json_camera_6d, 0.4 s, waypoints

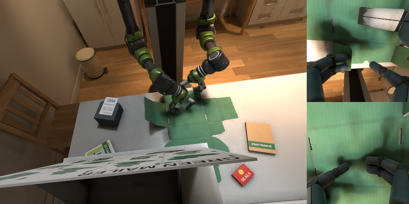R 166 48 907, 24 68 69, -97 20 14, 34, tips 0 -26 130, 12 25 130, -12 25 130. L 211 -64 919, -8 56 83, -99 1 -10, 46, tips 0 33 130, 12 -30 131, -12 -29 131. Base. Camera 806, -12 -54 -83
{"right": {"position": [0.166, 0.048, 0.907], "rotation": [0.044, 0.702, -0.711, -0.969, 0.202, 0.140], "gripper": 0.034, "thumb": [0.000, -0.026, 0.130], "index": [0.012, 0.025, 0.130], "middle": [-0.012, 0.025, 0.130]}, "left": {"position": [0.211, -0.064, 0.919], "rotation": [0.068, 0.829, -0.554, -0.995, 0.013, -0.103], "gripper": 0.046, "thumb": [0.000, 0.033, 0.130], "index": [0.012, -0.030, 0.131], "middle": [-0.012, -0.029, 0.131]}, "base": [0.000, 0.000, 0.000]}

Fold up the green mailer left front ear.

{"right": {"position": [0.166, 0.053, 0.916], "rotation": [0.044, 0.701, -0.712, -0.967, 0.210, 0.147], "gripper": 0.043, "thumb": [0.000, -0.026, 0.130], "index": [0.012, 0.026, 0.131], "middle": [-0.012, 0.041, 0.139]}, "left": {"position": [0.191, -0.042, 0.947], "rotation": [0.069, 0.828, -0.556, -0.994, 0.009, -0.109], "gripper": 0.049, "thumb": [0.000, 0.033, 0.130], "index": [0.012, -0.032, 0.132], "middle": [-0.012, -0.033, 0.131]}, "base": [0.000, 0.000, 0.000]}
